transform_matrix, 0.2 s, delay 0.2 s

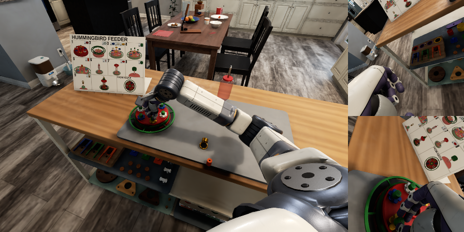R 581 -235 83, 0 0 -100, 99 14 0, 7, tips 15 34 124, 24 56 125, 7 55 126, -10 40 66, -21 39 59. L 450 340 76, 8 -4 -100, -90 42 -9, 23, tips 17 -20 106, 16 -73 108, 6 -44 74, -10 -40 66, -21 -39 59. Base. Head -33 44. Camera 120 -45 547, 61 -39 -69, -54 -84 0
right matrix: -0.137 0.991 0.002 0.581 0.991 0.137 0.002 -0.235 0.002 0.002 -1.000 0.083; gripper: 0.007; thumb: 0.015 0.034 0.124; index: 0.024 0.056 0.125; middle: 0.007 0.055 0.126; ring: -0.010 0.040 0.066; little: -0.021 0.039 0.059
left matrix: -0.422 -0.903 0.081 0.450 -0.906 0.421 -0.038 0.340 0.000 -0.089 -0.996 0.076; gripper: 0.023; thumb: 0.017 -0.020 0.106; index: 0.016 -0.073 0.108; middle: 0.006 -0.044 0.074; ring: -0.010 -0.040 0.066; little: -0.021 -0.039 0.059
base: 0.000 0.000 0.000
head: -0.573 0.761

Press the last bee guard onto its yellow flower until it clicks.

right matrix: -0.138 0.990 0.001 0.580 0.990 0.138 0.002 -0.234 0.002 0.001 -1.000 0.078; gripper: 0.000; thumb: 0.015 0.042 0.122; index: 0.023 0.051 0.124; middle: 0.006 0.052 0.123; ring: -0.010 0.041 0.063; little: -0.021 0.039 0.058
left matrix: -0.422 -0.903 0.081 0.450 -0.906 0.421 -0.038 0.341 0.000 -0.089 -0.996 0.076
